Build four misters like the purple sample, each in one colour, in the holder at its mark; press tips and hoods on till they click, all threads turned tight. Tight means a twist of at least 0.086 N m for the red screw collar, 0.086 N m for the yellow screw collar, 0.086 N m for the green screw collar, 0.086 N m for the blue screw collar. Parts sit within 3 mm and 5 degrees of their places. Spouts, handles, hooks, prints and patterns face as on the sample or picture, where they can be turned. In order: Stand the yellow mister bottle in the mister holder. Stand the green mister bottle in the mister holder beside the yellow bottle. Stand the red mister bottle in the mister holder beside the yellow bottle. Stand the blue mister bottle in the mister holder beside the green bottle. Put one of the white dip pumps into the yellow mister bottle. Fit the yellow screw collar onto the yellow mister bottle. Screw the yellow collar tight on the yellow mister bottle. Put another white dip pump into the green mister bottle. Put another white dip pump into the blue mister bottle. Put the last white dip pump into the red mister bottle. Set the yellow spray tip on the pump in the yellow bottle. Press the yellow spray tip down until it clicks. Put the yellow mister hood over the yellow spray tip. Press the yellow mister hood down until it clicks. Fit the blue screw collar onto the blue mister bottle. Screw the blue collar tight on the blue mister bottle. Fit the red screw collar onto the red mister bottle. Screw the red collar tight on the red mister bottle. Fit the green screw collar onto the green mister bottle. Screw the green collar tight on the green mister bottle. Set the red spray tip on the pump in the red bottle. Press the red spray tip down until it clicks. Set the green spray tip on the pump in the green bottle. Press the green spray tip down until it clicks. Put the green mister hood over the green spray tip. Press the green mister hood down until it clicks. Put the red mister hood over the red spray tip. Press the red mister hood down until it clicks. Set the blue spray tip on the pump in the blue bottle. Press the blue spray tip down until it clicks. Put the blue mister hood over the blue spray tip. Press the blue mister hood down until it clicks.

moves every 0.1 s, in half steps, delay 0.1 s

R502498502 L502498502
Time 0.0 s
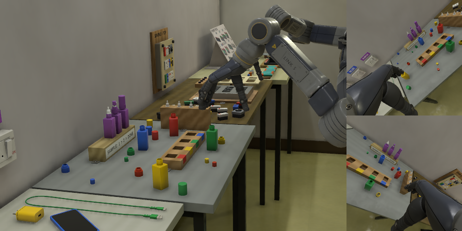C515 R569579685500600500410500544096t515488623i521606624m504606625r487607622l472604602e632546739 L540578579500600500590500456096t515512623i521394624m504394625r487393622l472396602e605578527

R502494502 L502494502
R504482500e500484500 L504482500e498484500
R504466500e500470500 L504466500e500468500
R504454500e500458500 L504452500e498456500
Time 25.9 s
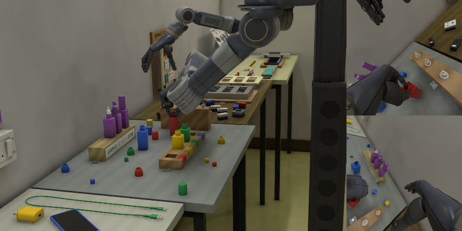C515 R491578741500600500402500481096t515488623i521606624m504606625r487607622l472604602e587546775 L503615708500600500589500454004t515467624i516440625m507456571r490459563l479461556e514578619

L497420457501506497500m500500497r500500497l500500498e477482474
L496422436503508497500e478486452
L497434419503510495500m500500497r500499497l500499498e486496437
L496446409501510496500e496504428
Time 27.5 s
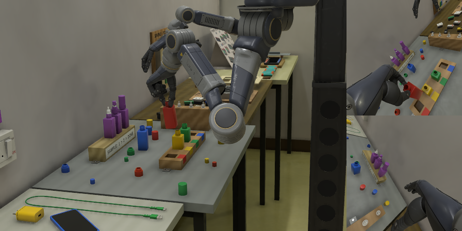C515 R491578741500600500402500481096t515488623i521606624m504606625r487607622l472604602e587546775 L499589635512599507573495432005t515467624i516440625m507455563r490457556l478458550e544588565

L500566466
L500562487
L501550496
L501528497
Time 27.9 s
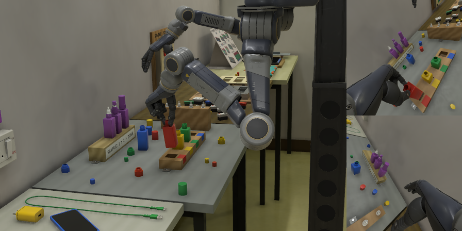C515 R491578741500600500402500481096t515488623i521606624m504606625r487607622l472604602e587546775 L498603626513599507572496430005t515467624i516440625m507455563r490457556l478458550e564596571

L502510499
hold
hold
hold
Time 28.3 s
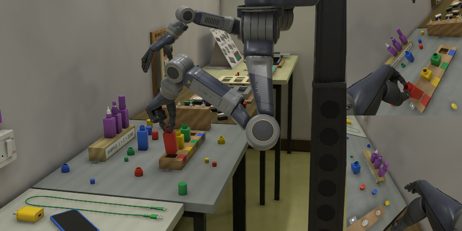C515 R491578741500600500402500481096t515488623i521606624m504606625r487607622l472604602e587546775 L498606626513599507572495430005t515467624i516440625m507455563r490457556l478458550e565596572

L501498497
L501500497
L501508496504500499500
L498514494506500498500
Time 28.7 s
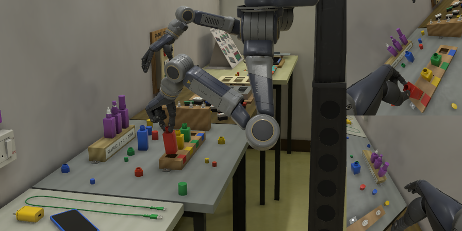C515 R491578741500600500402500481096t515488623i521606624m504606625r487607622l472604602e587546775 L498606626513599507572495430005t515467624i516440625m507455563r490457556l478458550e565596571

L494512496506500498500
L494506496503500501500
L504508499496500508500
L512510505492500513500e530502507
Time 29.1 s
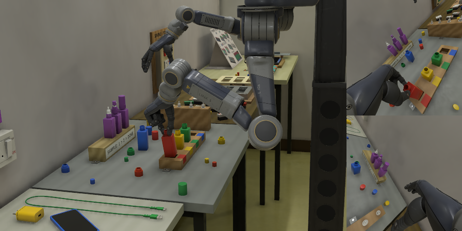C515 R491578741500600500402500481096t515488623i521606624m504606625r487607622l472604602e587546775 L497609625514599510572497430005t515467624i516440625m507455563r490457556l478458550e567597573

L515514508492500515500e523470440
L516520505494500514500e510442394
L515524501497500509500e505448417
R501498497 L509518501498500507500e502466455
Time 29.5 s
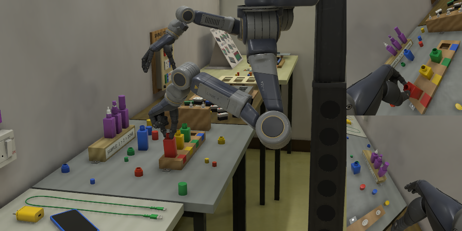C515 R491578741500600500402500481096t515488623i521606624m504606625r487607622l472604602e587546775 L499612627504600504572500430005t515467624i516440625m507455563r490457556l478458550e572591562

L504510501e500482479
Le498494494
hold
hold
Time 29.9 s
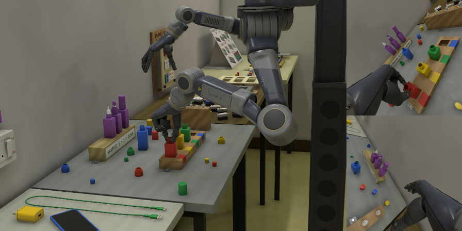C515 R491578741500600500402500481096t515488623i521606624m504606625r487607622l472604602e587546775 L500615627501600503572502430005t515467624i516440625m507455563r490457556l478458550e572587556

hold
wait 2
L503500501
hold
Lt502487496
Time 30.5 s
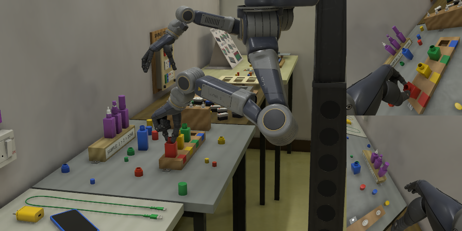C515 R491578741500600500402500481096t515488623i521606624m504606625r487607622l472604602e587546775 L500615627501600503572502430005t515467624i516440625m507455563r490457556l478458550e572587556

hold
hold
L502498499t501492497i501508497e494496494
L502496499t500498499i500502499e490490488
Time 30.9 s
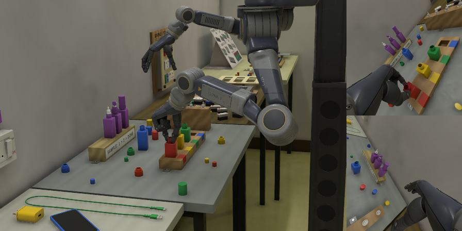C515 R491578741500600500402500481096t515488623i521606624m504606625r487607622l472604602e587546775 L500615627501600503572502430005t515467624i516440625m507455563r490457556l478458550e572587556

Lt500501500i500499500
L502494499t500502500i500498500
L502480499t500503500i500497500e481488485
L501462502t500505500i500494500m500500501r500500501l500500501e461478477
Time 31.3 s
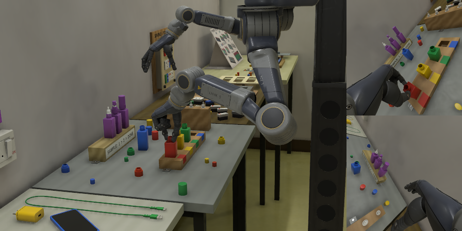C515 R491578741500600500402500481096t515488623i521606624m504606625r487607622l472604602e587546775 L500614627501600503572502430008t515469624i515438625m507455563r490457556l478458550e571585555

L490452520t500505500i499494500m500502504r500500503l500502503e437492495
L477450541500498500500m500502508r500501504l501503504e412510522
L465458562497494499500t500502500i500498500m499502508r500502507l500501504e389512542
L457470577497492499500m499500505r500501504l501500503e378502552
